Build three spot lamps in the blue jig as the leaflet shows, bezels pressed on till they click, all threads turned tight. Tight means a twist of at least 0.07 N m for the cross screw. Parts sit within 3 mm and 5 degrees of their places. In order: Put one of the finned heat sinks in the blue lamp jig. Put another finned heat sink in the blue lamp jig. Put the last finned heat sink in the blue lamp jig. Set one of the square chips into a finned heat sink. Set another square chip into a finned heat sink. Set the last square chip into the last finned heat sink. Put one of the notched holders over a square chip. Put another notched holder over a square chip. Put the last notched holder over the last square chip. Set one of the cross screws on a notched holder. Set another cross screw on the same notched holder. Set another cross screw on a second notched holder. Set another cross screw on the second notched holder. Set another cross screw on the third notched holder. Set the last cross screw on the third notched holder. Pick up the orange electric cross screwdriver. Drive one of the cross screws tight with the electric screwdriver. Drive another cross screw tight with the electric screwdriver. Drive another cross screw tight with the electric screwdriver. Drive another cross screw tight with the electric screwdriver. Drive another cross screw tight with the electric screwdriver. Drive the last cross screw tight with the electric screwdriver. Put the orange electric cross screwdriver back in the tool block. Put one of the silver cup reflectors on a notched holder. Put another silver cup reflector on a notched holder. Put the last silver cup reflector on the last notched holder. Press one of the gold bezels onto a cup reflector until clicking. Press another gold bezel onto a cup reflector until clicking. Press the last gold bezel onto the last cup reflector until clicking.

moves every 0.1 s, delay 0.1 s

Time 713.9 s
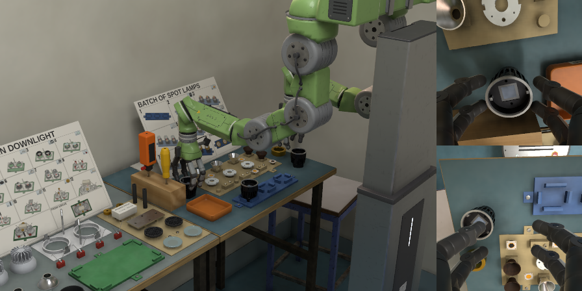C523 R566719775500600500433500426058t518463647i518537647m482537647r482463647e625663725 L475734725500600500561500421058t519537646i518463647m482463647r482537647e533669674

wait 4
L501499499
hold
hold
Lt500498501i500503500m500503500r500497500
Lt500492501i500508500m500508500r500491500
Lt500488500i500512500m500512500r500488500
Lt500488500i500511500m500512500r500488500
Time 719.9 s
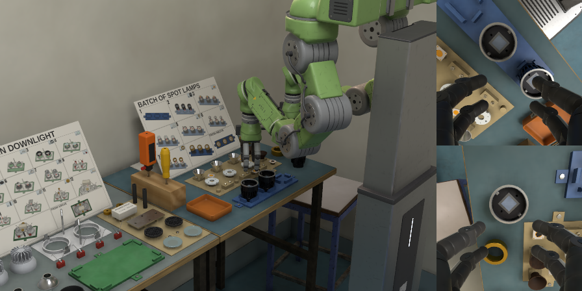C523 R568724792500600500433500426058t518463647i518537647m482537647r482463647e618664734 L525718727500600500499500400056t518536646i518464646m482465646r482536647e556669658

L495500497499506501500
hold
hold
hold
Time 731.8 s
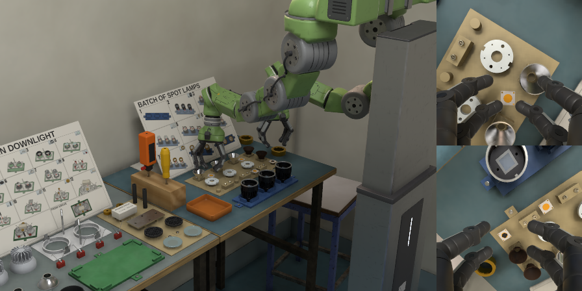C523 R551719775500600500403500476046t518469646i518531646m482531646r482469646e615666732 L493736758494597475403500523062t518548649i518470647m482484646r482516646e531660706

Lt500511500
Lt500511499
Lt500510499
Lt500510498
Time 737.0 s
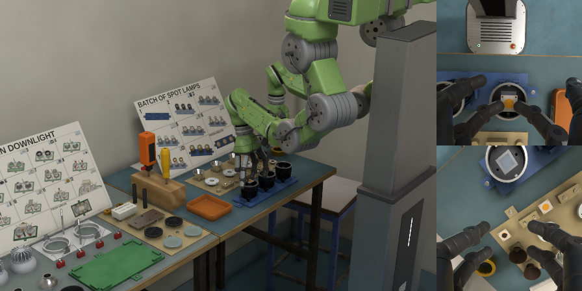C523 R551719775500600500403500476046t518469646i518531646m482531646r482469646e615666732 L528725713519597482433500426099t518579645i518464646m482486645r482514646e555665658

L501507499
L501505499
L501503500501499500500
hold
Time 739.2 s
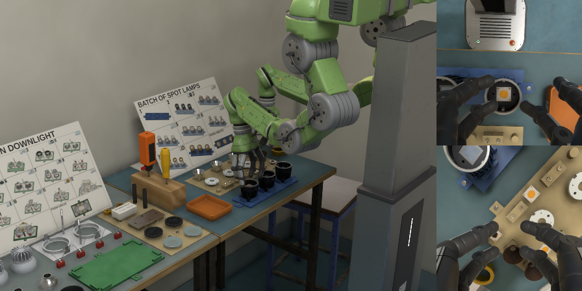C523 R542724780500600492400500503023t518481646i518520646m482520646r482480646e604667741 L525722712516598485433500426071t518561646i518474647m482477646r482523646e556665656

R459521524491532504500t500503499i500496499m500496499r500504499 L459493486508500510500t500483500
R466517520493528505500t500512495i500483493m500483493r500517493 L464493487507500509500t500485500
R478511512496519505500t500499501i500501501m500501501r500499501 L476495490505500507500t500488500
R490505506498510504500t500503500i500495499m500494499r500506499 L488498495t500488500
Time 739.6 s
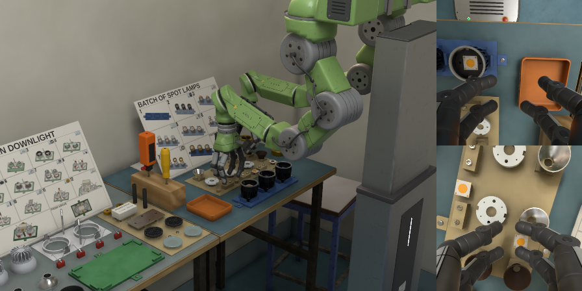C523 R524734791491597479412502548009t518487644i518512644m482512644r482488644e589666755 L507719708504600498433501426048t518541647i518477647m482477646r482523646e557668653

R497502502500505502500t500492504i500510505m500510504r500490504 L496499498501500502500t500488500
Lt500494500i500501500m500501500r500499500
R500500499500500501500 Lt500492498i500514496m500514496r500486496
Rm500503501 Lt500498500i500499500m500500501r500500501
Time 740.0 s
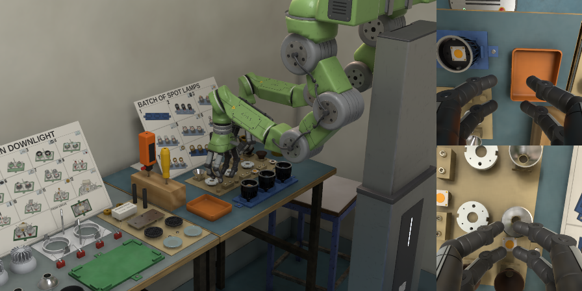C523 R521736793486597479417500556013t518485646i518514646m482513646r482487646e588665757 L503719706500600500433500426034t518527647i518477647m482477646r482523646e557669653

Lt500495499i500505499m500505499r500495499
Rt500495500i500510500 Lt500498501i500493502m500493502r500507502
Ri500516501
Ri500516501 Lm500495501
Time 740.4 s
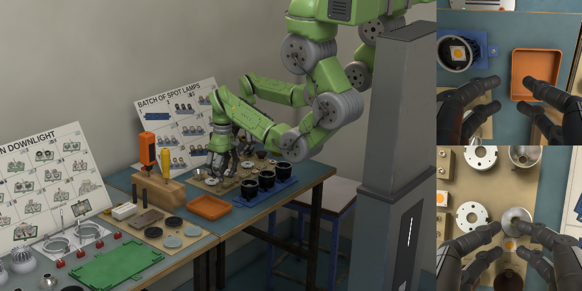C523 R520736793486597479417500556019t518483647i518517647m482516646r482484646e588666757 L503719707500600500433500426025t518523646i518482646m482482646r482518646e557669653

Ri500517501
R501499500i500517499
Ri500515499
hold
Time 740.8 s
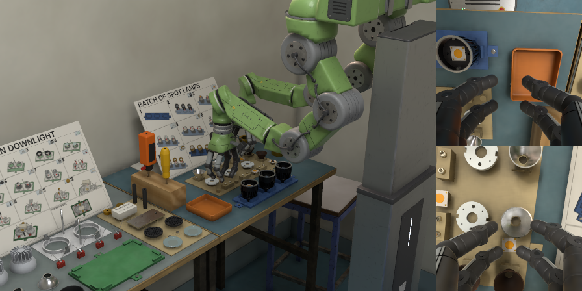C523 R520736793485597479417500556043t518479647i518537648m482516647r482484646e588666757 L503719706500600500433500426029t518523647i518478647m482478647r482522647e557669653

hold
hold
hold
R501503499
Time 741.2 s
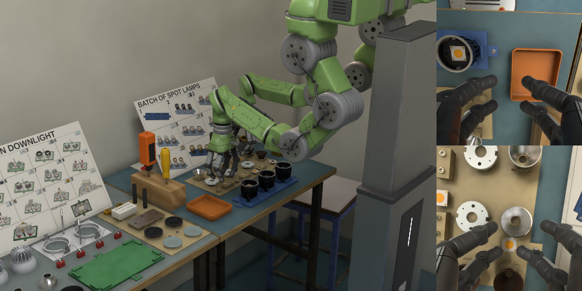C523 R520736793485597479417500556052t518479647i518547647m482516647r482484646e588666757 L503719706500600500433500426029t518523647i518477647m482477647r482523647e557669653

R501507500
R501511500
R501512500
R501510500
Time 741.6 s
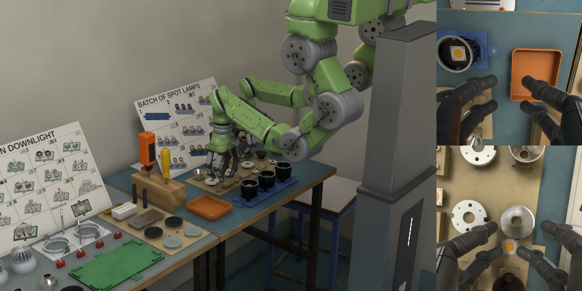C523 R521740793486597478417500556052t518479647i518547647m482516647r482484646e588666757 L503719706500600500433500426029t518523647i518477647m482477647r482523647e557669653

R501505500
R501502499
hold
hold
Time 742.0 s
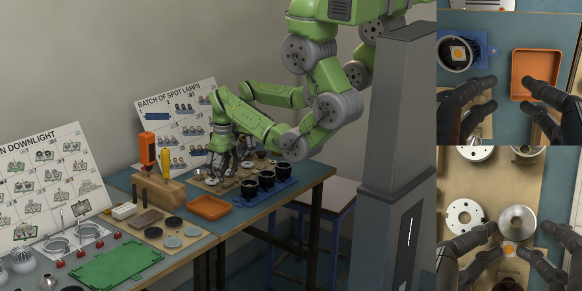C523 R520742793485597479417500556052t518479647i518547647m482516646r482484646e587666757 L503719706500600500433500426029t518523647i518477647m482477647r482523647e557669653

hold
Rm500491497r500509497
hold
hold
hold
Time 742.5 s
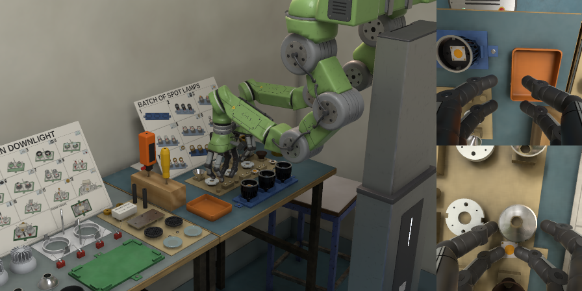C523 R521742793486597479417500556052t518479647i518547647m482514646r482486645e587666757 L503719706500600500433500426029t518523647i518477647m482477647r482523647e557669653

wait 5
R501494499m500496498r500505498
R502487498500498500500
R508476492500492500500
R515469484500485500500
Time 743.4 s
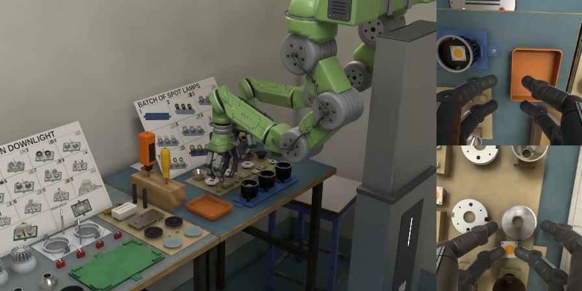C523 R521738792486597478416500554052t518479647i518547647m482514645r482486645e588666757 L503719707500600500433500426029t518523647i518477647m482477647r482523647e557669653

R524472473500476500500
R532478464500468500500
R537484460499462499500
R538487458499460499500
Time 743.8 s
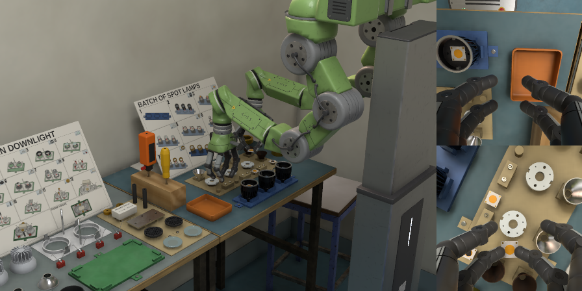C523 R533727780494597476402499517052t518479647i518547647m482514645r482486645e596668749 L503719706500600500433500426029t518523647i518477647m482477647r482523647e557669653

R539488457499459499500
R539488456499459498500
R538489457500461498500
R536492460500464499500
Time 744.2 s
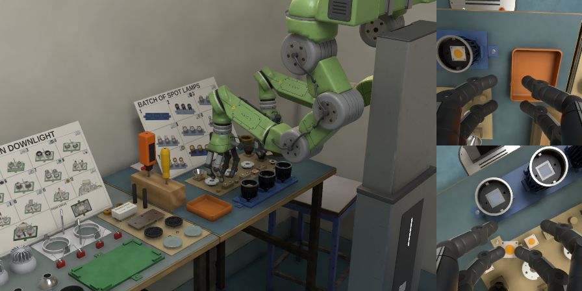C523 R549722761510597477409499458052t518479647i518547647m482514645r482486645e607666736 L503719706500600500433500426029t518523647i518477647m482477647r482523647e557669653

R529500469499470499500
R520508478499478498500
R511511488499488498500e507493496 Le500501500
R505509495
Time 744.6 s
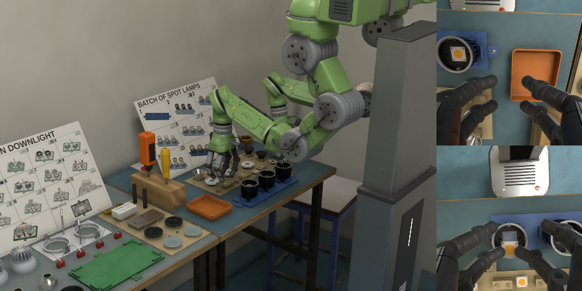C523 R560723748518597483432500427052t518479647i518547647m482514645r482486645e618663728 L503719706500600500433500426029t518523647i518477647m482477647r482523647e557669653

R501505499
hold
hold
L501499499
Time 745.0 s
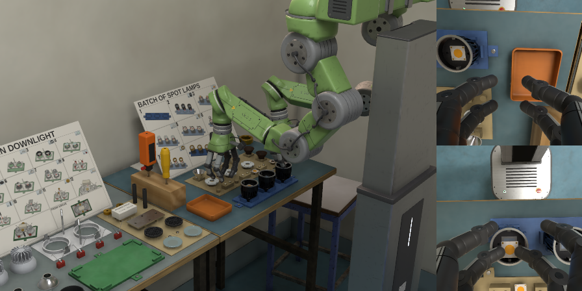C523 R560725748519597483433500426052t518479647i518547647m482514645r482486645e619662728 L503719707500600500433500426029t518523647i518477647m482477647r482523647e557669653

hold
hold
R501501499
R502503499
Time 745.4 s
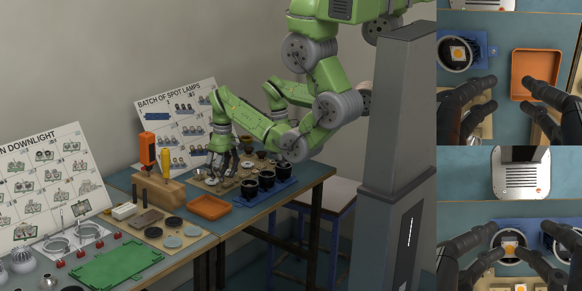C523 R560725748519597483433500426052t518479647i518547647m482514645r482486645e619662728 L503719706500600500433500426029t518523647i518477647m482477647r482523647e557669653

R502505499
R502506499
R502505499
R501503499
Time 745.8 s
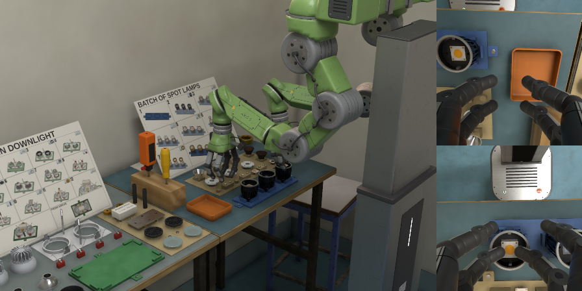C523 R561727748520597483433500426052t518479647i518547647m482514645r482486645e619663728 L503719706500600500433500426029t518523647i518477647m482477647r482523647e557669653

hold
hold
hold
R501499500
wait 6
Rm500503500r500498500
hold
